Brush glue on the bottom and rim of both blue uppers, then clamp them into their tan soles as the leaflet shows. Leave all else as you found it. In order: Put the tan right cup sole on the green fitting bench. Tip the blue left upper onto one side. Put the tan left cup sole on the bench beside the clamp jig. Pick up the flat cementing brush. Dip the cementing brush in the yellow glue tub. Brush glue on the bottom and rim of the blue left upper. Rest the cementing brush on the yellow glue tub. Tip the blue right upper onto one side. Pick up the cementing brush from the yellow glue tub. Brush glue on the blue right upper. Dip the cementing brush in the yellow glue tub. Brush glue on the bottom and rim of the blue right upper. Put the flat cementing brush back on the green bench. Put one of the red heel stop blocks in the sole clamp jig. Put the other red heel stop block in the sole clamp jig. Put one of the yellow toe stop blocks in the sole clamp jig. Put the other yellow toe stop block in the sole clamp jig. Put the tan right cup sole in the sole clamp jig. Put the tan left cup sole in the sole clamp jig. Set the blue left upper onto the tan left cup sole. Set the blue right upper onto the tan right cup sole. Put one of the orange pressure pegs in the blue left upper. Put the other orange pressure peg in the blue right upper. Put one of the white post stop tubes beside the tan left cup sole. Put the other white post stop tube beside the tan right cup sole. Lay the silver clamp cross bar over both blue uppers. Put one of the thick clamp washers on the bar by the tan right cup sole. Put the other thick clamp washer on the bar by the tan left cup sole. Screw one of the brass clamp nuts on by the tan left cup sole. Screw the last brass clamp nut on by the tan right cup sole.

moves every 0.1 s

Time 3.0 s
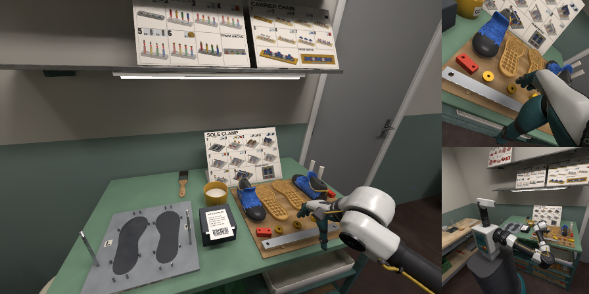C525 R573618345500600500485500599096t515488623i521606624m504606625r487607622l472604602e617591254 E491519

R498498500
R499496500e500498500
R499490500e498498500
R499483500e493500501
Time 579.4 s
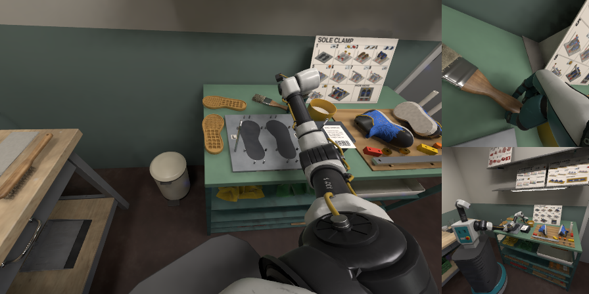C551 R589623414500600500549500587015t515525625i515568626m506543574r490541566l479539559e573594314 E470545

Rt501515496i502484495m500500497
Rt501516496i502484495m500500497r500500497l500500497
Rt501517496i502484495m500500497r500500497
Rm500500497l501500498
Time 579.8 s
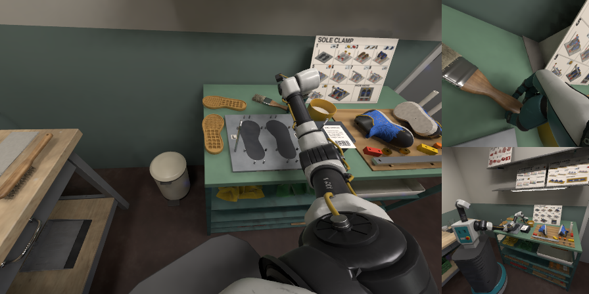C551 R589623414500600500549500587014t515526624i515566625m506544570r490541562l479539556e573594314 E470545

Rm500500497r500500497l501501498
Rt501516496m500500497r500500497l500501498
hold
Rm500500497r499501497l500500498
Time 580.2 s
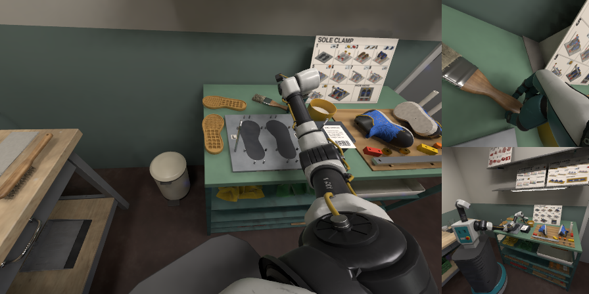C551 R589623414500600500549500587014t515526624i515566625m506544567r491540559l479540554e573594314 E470545

R499497498501501501500
R499496499502503501500m500500497l500501498
R497495500504508502500
R495496500506514504500m500501498r500501499l500501499
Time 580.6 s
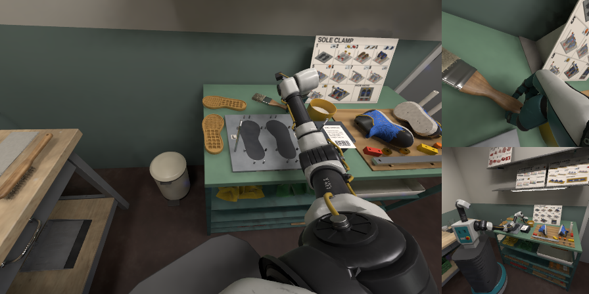C551 R588622415498600504556498583014t515526624i515566625m507544564r490541557l478541552e573595313 E470545

R494497500508518505500
R493498501510519505500
R492498501510519505500r500501499l500500499
R493498501510520505500
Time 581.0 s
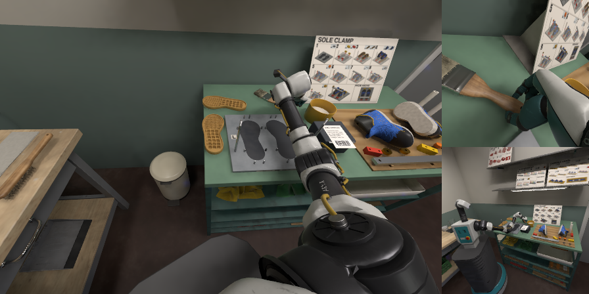C551 R585622416493598519577493564014t515526624i515566625m507545563r490542556l478542551e571598312 E470545

R492498501510520506500
R492498502509520506500
R492498502509520506500
R492498501510520505500
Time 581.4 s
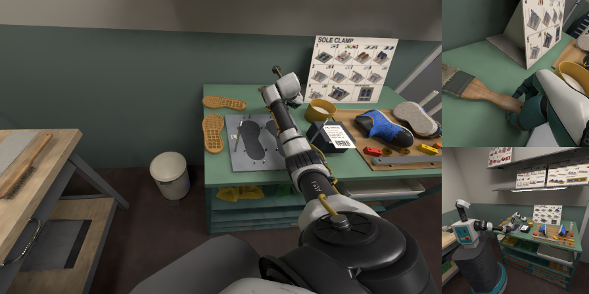C551 R582622418493594534592493538014t515526624i515566625m507545563r490543556l478542551e565601313 E470545

R492499501510520505500
R492499501510519505500
R492498501509518505500
R492498501509518505500
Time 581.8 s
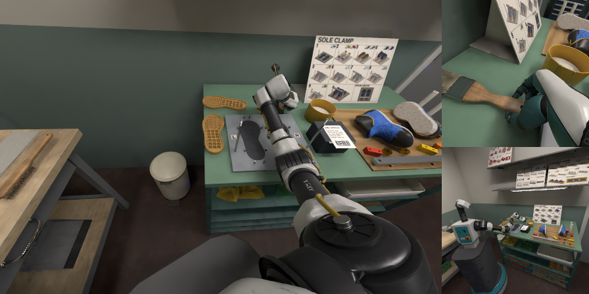C551 R579622419497588547599497511014t515526624i515566625m507545563r490543556l478542551e557603315 E470545

R494499501507515504500
R496501500505509503500
R498500499503505501500
hold
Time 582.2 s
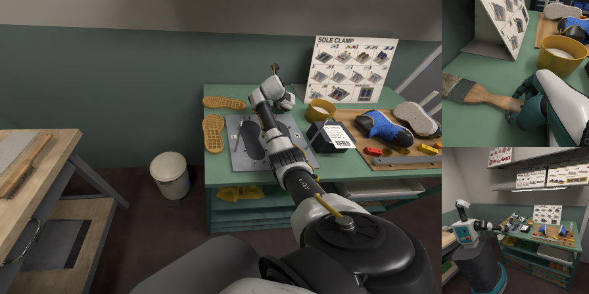C551 R578623420501585553600500498014t515526624i515566625m507545563r490543556l478542551e553602316 E470545

hold
Rt502512497i502488497
Rt501504499i501496499
Rt500499500i500501500
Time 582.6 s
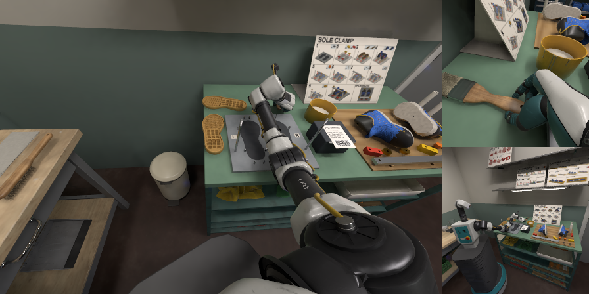C551 R578623420501585553600500498016t515525624i515567625m507545563r490543556l478542551e553602316 E470545

Rt500497500i500503500
Rt500495500i500505500
Rt500489500i500511500m500499505r500500503l501499504
Ri500509500m500498507r500499504l500499503
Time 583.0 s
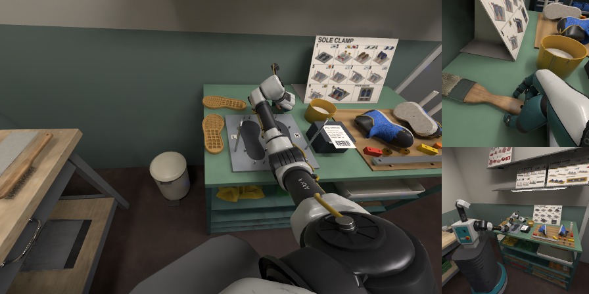C551 R578623420501585553600500498027t515518625i515576626m507544566r490543557l478541553e553602316 E470545

Rt500494500m500498507r500498507l501498506
Rt500499500m500500506r500499504l500499503
Rm500501504r500501503
Rm500501503r500500502l500500502
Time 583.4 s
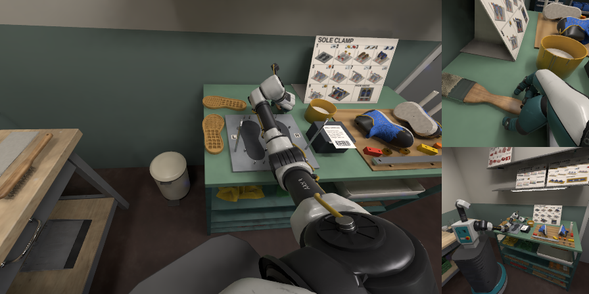C551 R578623420501585553600500498031t515515624i515579625m507543573r490542563l478540556e553602316 E470545

R500497499r500500502
hold
Rr500500502l501500502
R500495497r500499501
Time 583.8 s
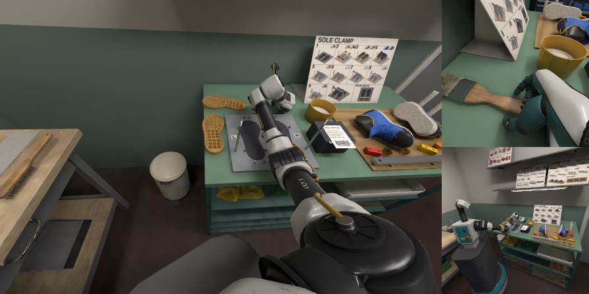C551 R578622420501585553600500498031t515515624i515579625m507543574r490541565l479539559e553602316 E470545

R499487489r500499501
R499479480
R500476477
R500477479
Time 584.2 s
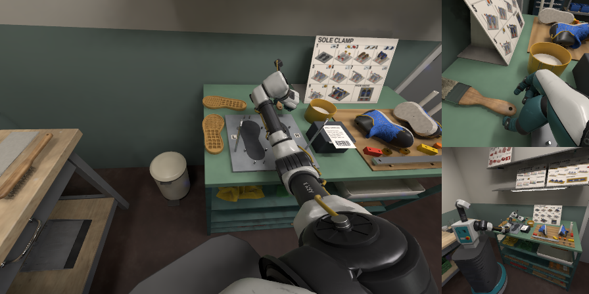C551 R578615413501585553600500498031t515515624i515579625m507543574r490540566l479539560e558604313 E470545

R499485487
R499493494
hold
hold
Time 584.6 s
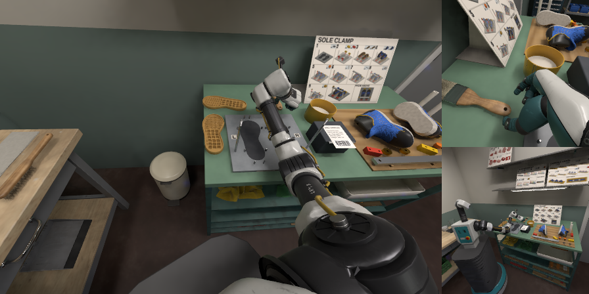C551 R578613411501585553600500498031t515515624i515579625m507543574r490540566l479539560e561605312 E470545

R500497499
R500492499e500493501
R500484498e499485500
R500475498501500501500e498477499
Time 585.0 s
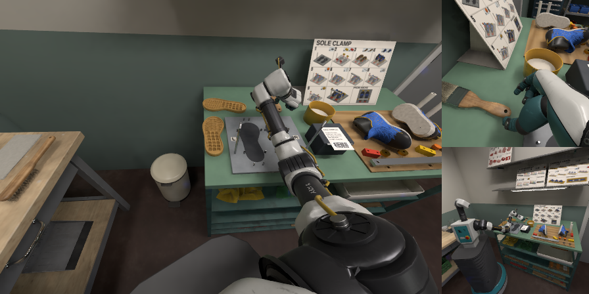C550 R577612412501585553600500498031t515515624i515579625m507543574r490540566l479539560e560605313 E470545

R500471498e497473500
R499471498e496473501
R499475499e495475500
R499478499e496476499
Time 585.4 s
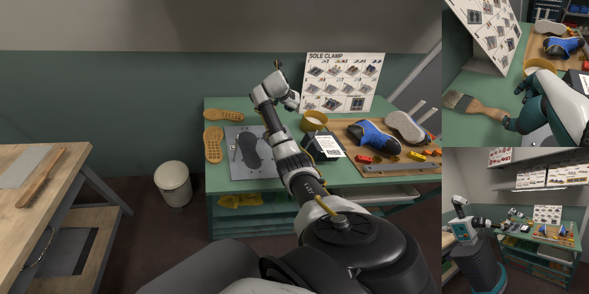C549 R574611416500585553600501498031t515515624i515579625m507543574r490540566l479539560e556605317 E470545

R500479499e497476499
R500478498e497476499
R500480498e497477499
R499484498499500499500e497478498
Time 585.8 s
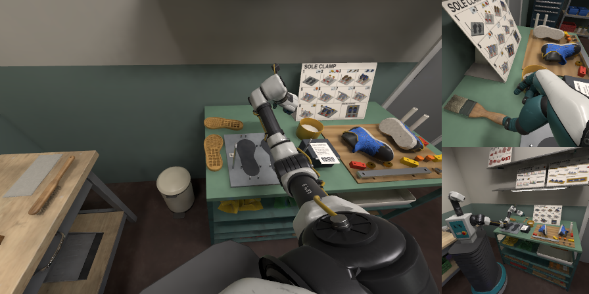C547 R573613419500585553600501498031t515515624i515579625m507543574r490540566l479539560e553605319 E470545

R499492499e497485498
hold
hold
hold
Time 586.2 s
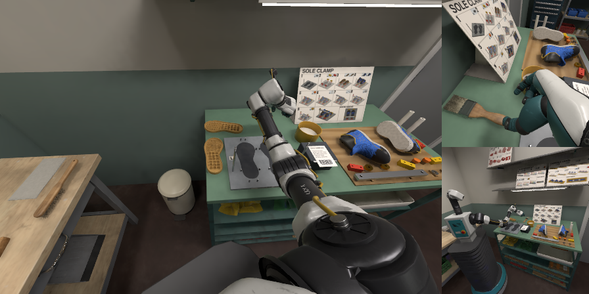C547 R572616420501585553600500498031t515515624i515579625m507543574r490540566l479539560e552604319 E470545

hold
hold
R500497498500495499500
R500498498499490498500
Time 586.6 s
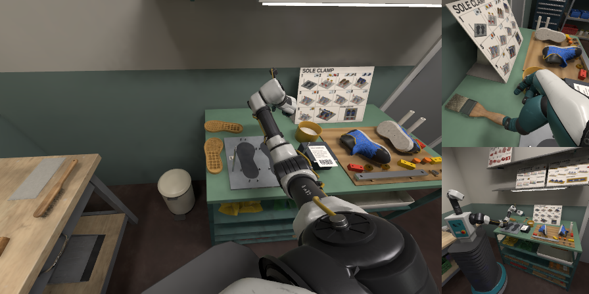C547 R572615420499585552600499503031t515515624i515579625m507543574r490540566l479539560e553604319 E470545

R501498499497485496500
R501498499497480494500
R501498500496475493500
R500499499496473492500
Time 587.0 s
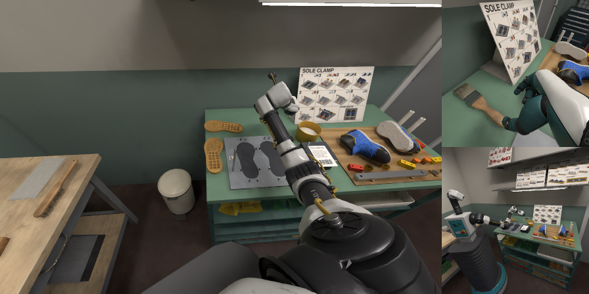C547 R572616420492588546594492533031t515515624i515579625m507543574r490540566l479539560e561606315 E470545

R500498499496475493500
R500498499497478494500
R500498499498483496500
R499498499499488497500
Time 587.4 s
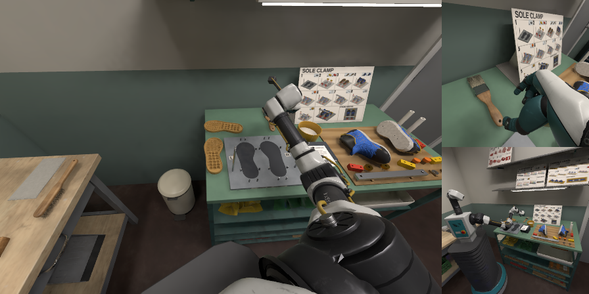C547 R572616420487591539580486559031t515515624i515579625m507543574r490540566l479539560e571604311 E470545

R499497499499494498500
hold
hold
hold
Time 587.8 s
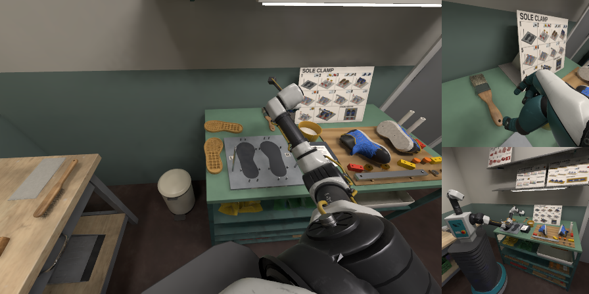C547 R572616420487592538577486562031t515515624i515579625m507543574r490540566l479539560e573603310 E470545

B496501497
B484503487
B469506474
R503494492 B457509464
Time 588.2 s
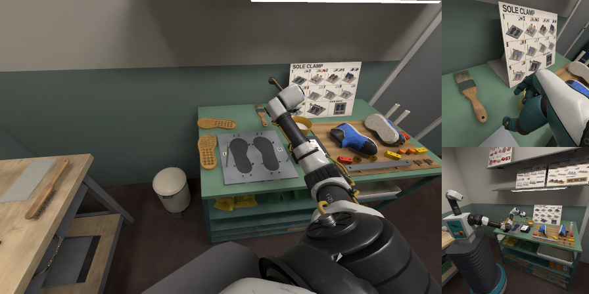C548 R573617418487592537578486562031t515515624i515579625m507543574r490540566l479539560e573603310 E470545

B450511459
B450510460
B457509465
B471506476
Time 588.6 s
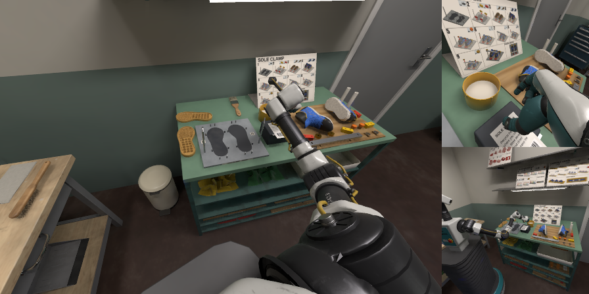C547 R572615421486591538577486562031t515515624i515579625m507543574r490540566l479539560e570603315 E470545

B487503488
hold
hold
hold
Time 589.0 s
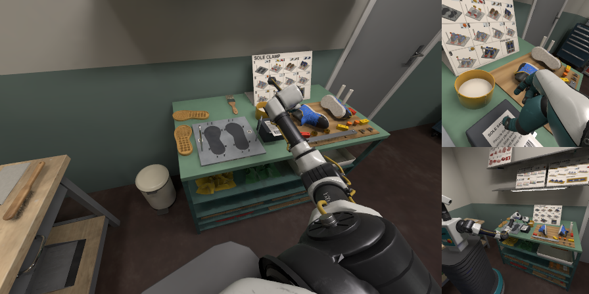C547 R572617420486592537577486562031t515515624i515579625m507543574r490540566l479539560e573603310 E470545

R502495495501500500500
hold
hold
hold
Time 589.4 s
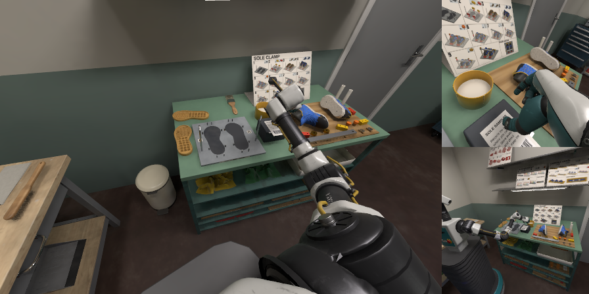C547 R572616420486591538577486562031t515515624i515579625m507543574r490540566l479539560e573603311 E470545

hold
Ri500501500m500500501
Rt500495501i502507501m499501509
R500497498t500485501i504513501m498512532
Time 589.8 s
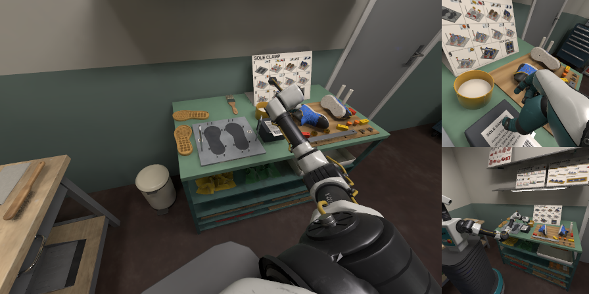C547 R572616420486591538577486562036t515512625i516583626m506543580r490540566l479539560e573603310 E470545

Rt500478499i505521499m499541547
Rt500479498i506519498m500554539
Ri505513498m502548518
Rm502527503
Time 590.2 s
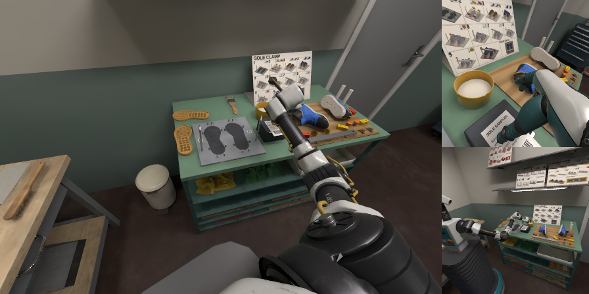C547 R572616420486591538577486562096t515489623i523605624m506598626r490540566l479539560e573603310 E470545

Rm501512500
Rt500499500
hold
hold
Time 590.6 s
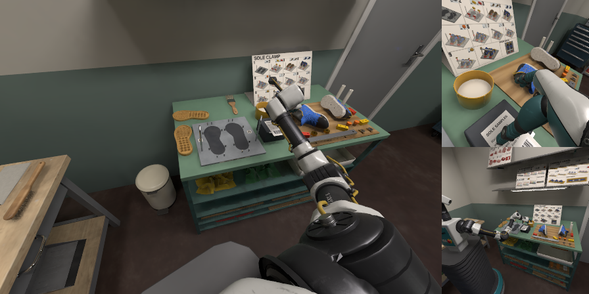C547 R572616420486591538577486562096t515488623i523606624m507606626r490540566l479539560e573603310 E470545

R501498498t500502501i500499501m500499500
R506500498498496498500t500514502i500485501m500488500
R512502497496492497500t500513501i500486501
R520503496494487495500t500513500i500489500m500489500
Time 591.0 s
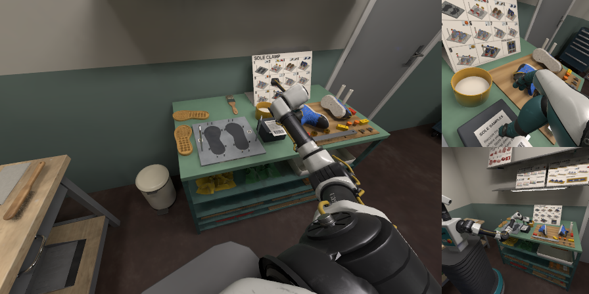C547 R576617419486593533572486568078t515500625i523592626m507595626r490540566l479539560e577601309 E470545

R528505494492482494500t500509500i501491500m500489500
R536507493490477492500t500512500i500489500m500488500
R541509492489473491500t500514500i500489500m500488500
R543509491489472490500t500511500i500490500m500488500
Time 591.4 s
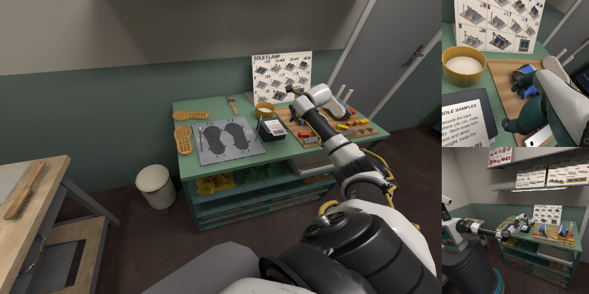C547 R591622416489598515543491590051t515514625i523580626m507581626r490540566l479539560e589590306 E470545

R542508490490472491500t500500499i500499500m500496500
R538507489492475492500t500503499i500497499m500497499l500500499
R531506490495479493500t500502500i500496500m500496500l500499500
R523505491496485494500m500495500
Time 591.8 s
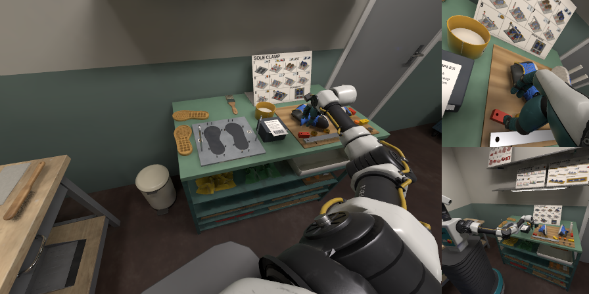C547 R607626412498600502510498599042t515518624i524575625m506575625r490540566l479539559e592582307 E470545

R515503493498489496500t500503500
R506501495499494498500t500505499i500498499m500498499
R502499496t500511499i500495499m500495499r500500498l500501498
Rt500501500i500498500m500499500r500500501l500501500
